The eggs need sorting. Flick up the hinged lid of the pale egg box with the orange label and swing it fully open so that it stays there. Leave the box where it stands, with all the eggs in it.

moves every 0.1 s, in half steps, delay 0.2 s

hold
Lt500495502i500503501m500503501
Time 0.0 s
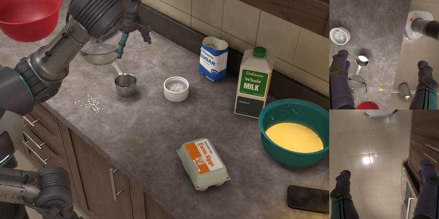C543 R451688355500600500571500571083t500450596i508549597m492549597e403619345 L476666485500600500429500429083t500550596i508451597m492451597e465607433

Lt500475507i500513505m500513505
Lt500453505i500528507m500528507
Lt500438493i500536505m500536505
Lt500446484i500532502m500532502
hold
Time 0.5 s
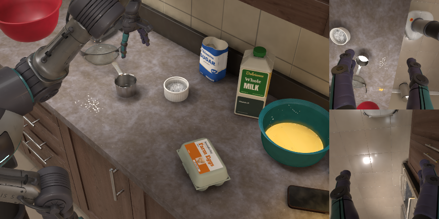C543 R451688355500600500571500571083t500450596i508549597m492549597e403619345 L476666485500600500429500429040t500519603i508467603m492467603e465607433

Lt500489493i500508499m500508499
Lt500496497i500508498m500508498
Lt500497498i500510494m500510494
Lt500504500i500509482m500509482
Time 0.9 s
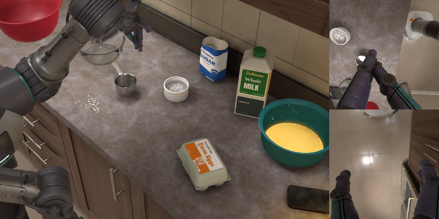C543 R451688355500600500571500571083t500450596i508549597m492549597e403619345 L476666485500600500429500429000t500487595i508486604m492486604e465607433

Lt500510501i500507471m500507471
Lt500511501i500501474m500501474
Lt500511502i500496483m500496483
Lt500514506i500499490m500499490
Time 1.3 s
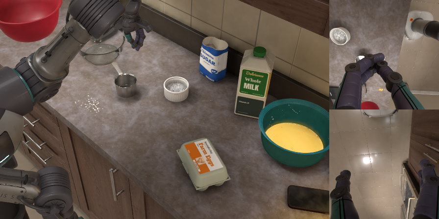C543 R451688355500600500571500571083t500450596i508549597m492549597e403619345 L476666485500600500429500429000t500485589i508494583m492494584e465607433

Li500499496m500499496
Lt500504501i500500497m500500497
L504508489503502497500t500501500
L511522470506506494500t500501501i500500498m500500498
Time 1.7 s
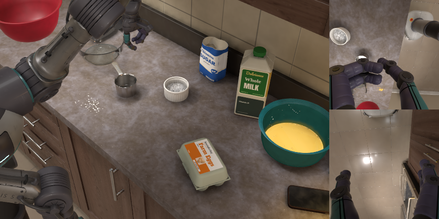C543 R451688355500600500571500571083t500450596i508549597m492549597e403619345 L476666485500600500429500429000t500498595i508493574m492493574e465607433

L521536448510510488500
L524550430513514485500
L528560419514516481500e483506434
L527566412515518479500e479508439
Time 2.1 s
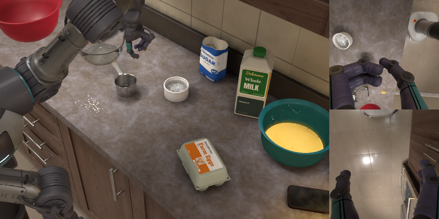C543 R451689355500600500571500571083t500450596i508549597m492549597e403620345 L480672477506600505426508433000t500500596i508493571m492493571e463608423

L527570412515518478500e479504454
L527572414515518478500e487506467
L526574418513516479500e505534451
L526576422513516479500e513576418
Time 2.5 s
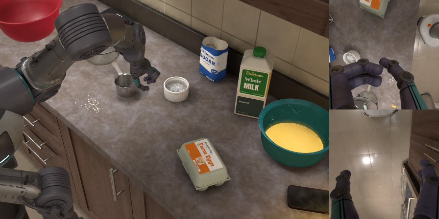C543 R451688354500600500571500571083t500450596i508549597m492549597e403619345 L486686459523596515421527446000t500500596i508493571m492493571e460609413

L528580429512516476500
L530584438510516474500
L528584450510516476500
L525580466508516480500
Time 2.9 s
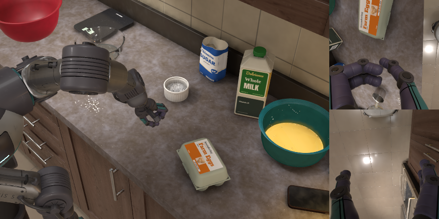C543 R451689354500600500571500571083t500450596i508549597m492549597e403620345 L492703443539590521420544459000t500500596i508493571m492493571e461630394

L521568481505512483500
L515550492502508488500
L507530498500504492500
hold
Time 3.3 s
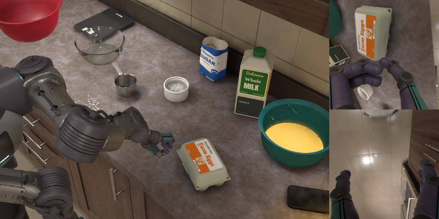C543 R451689355500600500571500571083t500450596i508549597m492549597e403620345 L498719437553582521423557470000t500500596i508493571m492493571e459652386

hold
hold
hold
hold
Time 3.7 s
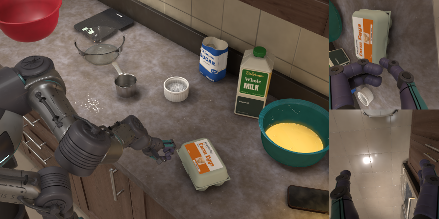C543 R451689355500600500571500571083t500450596i508549597m492549597e403620345 L498721437555581521425559471000t500500596i508493571m492493571e458654386

L501498503
hold
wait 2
L505518506504488495500e483534493
L509540511507476492500e462572486
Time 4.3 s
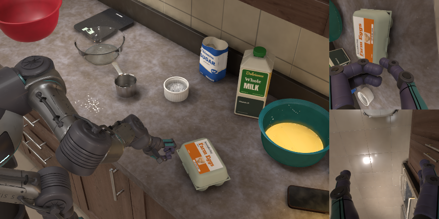C543 R451688355500600500571500571083t500450596i508549597m492549597e403620345 L499721437555581522425559470000t500500596i508493571m492493571e458654386

L512554514507472490500e456590493
L516560516508472488500e469580505
L522562517508470488500e488566517
L524560516508470488500
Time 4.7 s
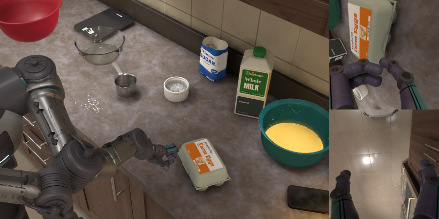C543 R451689354500600500571500571083t500450596i508549597m492549597e403620345 L502733441555574538437567460000t500500596i508493571m492493571e451670385

L521552513508472488500
L516544509508472488500
L513530504507474490500
L512518502507480492500
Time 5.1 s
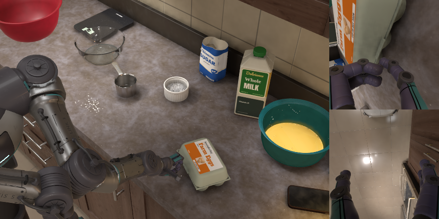C543 R451689355500600500571500571083t500450596i508549597m492549597e403620345 L506743443552568552451573453000t500500596i508493571m492493571e454679390

L511508504504488495500
L509502505
L508498502
L506494502
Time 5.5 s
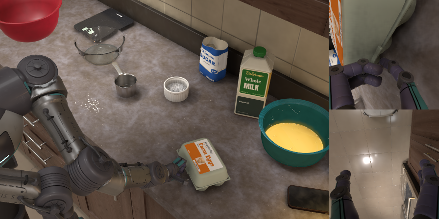C543 R451689355500600500571500571083t500450596i508549597m492549597e403620345 L508745444549564559459577451000t500500596i508493571m492493571e457680392

L504492501
L502488501
L500480500
L502474501
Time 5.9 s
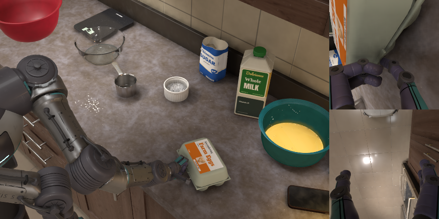C543 R451689354500600500571500571083t500450596i508549597m492549597e403620345 L509744444549564559459577451000t500500597i508493571m492493571e457678392

L505466504
L509456505
L515446505
L525440508e520454498
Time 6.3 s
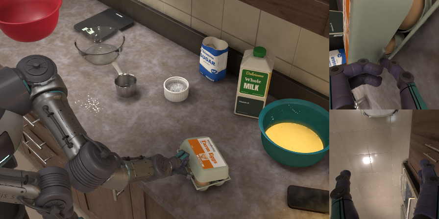C543 R451689355500600500571500571083t500450596i508549597m492549597e403620345 L510737445549564559459577451000t500500597i508493571m492493571e459673390

L536438513e529450507
L547440517e542442519
L559446520
L566454523
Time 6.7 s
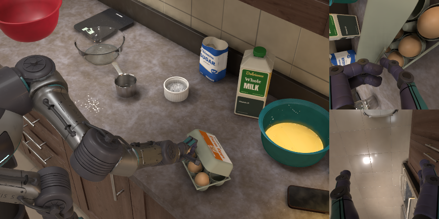C543 R451689354500600500571500571083t500450596i508549597m492549597e403620345 L519723448549564559459577451000t500500597i508493571m492493571e465662392

L573468527
L578482526
L578494526
L576506526
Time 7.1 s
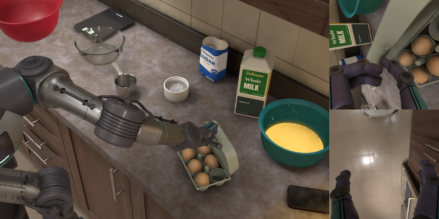C543 R451689354500600500571500571083t500450596i508549597m492549597e403620345 L533717453549564559459577451000t500500597i508493571m492493571e477651406

L568516523
L557522520
L543522516
L530518511
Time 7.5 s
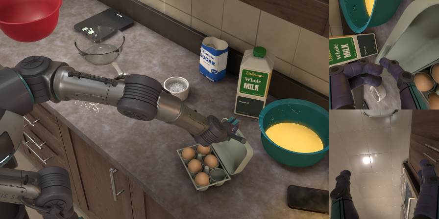C543 R451689355500600500571500571083t500450596i508549597m492549597e403620345 L548721459549564559459577451000t500500596i508493571m492493571e484657425

L517510505
hold
L500500500
hold
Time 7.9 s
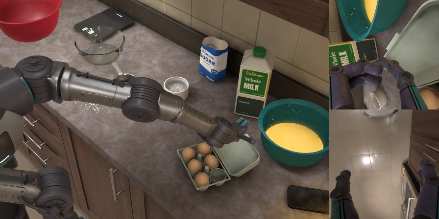C543 R451689355500600500571500571083t500450596i508549597m492549597e403620345 L551723460549564559459577451000t500500596i508493571m492493571e484664431

hold
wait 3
L499500497
hold
hold
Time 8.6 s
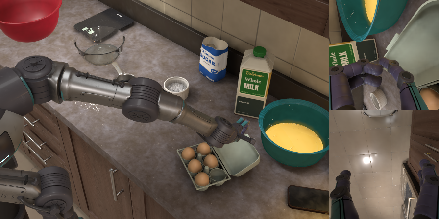C543 R451689355500600500571500571083t500450596i508549597m492549597e403620345 L551723460549564559459577451000t500500596i508493571m492493571e484664431

hold
L496484499
L489466496
L474448490
L459434485
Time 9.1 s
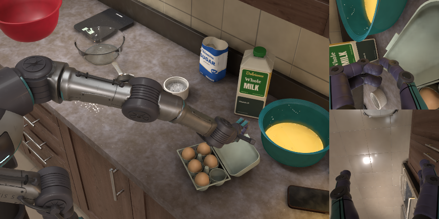C543 R451689355500600500571500571083t500450596i508549597m492549597e403620345 L550720459549564559459577451000t500500596i508493571m492493571e485659428

L441432480
L433440479
L440456483
L457474489
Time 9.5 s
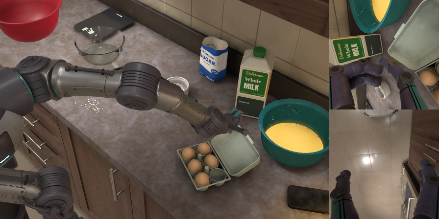C543 R451689355500600500571500571083t500450596i508549597m492549597e403620345 L541708455550564558459577451000t500500596i508493571m492493571e480640415

L476490495
hold
L498500499
hold
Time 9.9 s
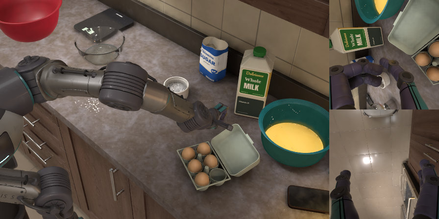C543 R451689355500600500571500571083t500450596i508549597m492549597e403620345 L534703453549564559459577451000t500500596i508493571m492493571e477637410

Lt500501500
Lt500507502i500497507m500497507
Lt500524505i500486521m500486521
Lt500538503i500469525m500469525
Lt500541497i500463517m500463517
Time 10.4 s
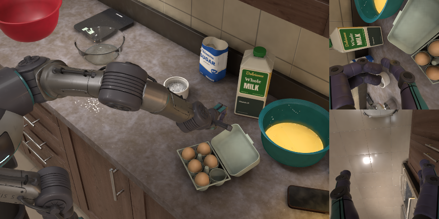C543 R451689355500600500571500571083t500450596i508549597m492549597e403620345 L534703453549564559459577451017t500514601i508486586m492486586e477637410

Lt500529495i500474506m500474506
Lt500516495i500487500m500487500
Li500494499m500494499
hold
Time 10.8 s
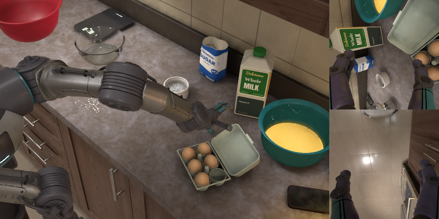C543 R451689355500600500571500571083t500450596i508549597m492549597e403620345 L534703453549564559459577451083t500548597i508454598m492454598e477637410

hold
hold
hold
hold
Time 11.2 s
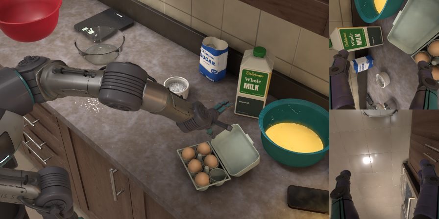C543 R451689355500600500571500571083t500450596i508549597m492549597e403620345 L534703453549564559459577451083t500550596i508451597m492451597e477637410

hold
hold
hold
hold
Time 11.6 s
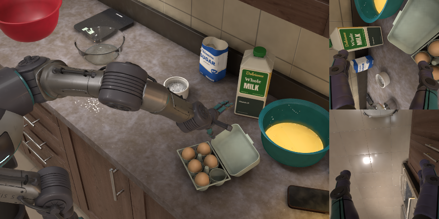C543 R451689355500600500571500571083t500450596i508549597m492549597e403620345 L534703453549564559459577451083t500550596i508451597m492451597e477637410

done
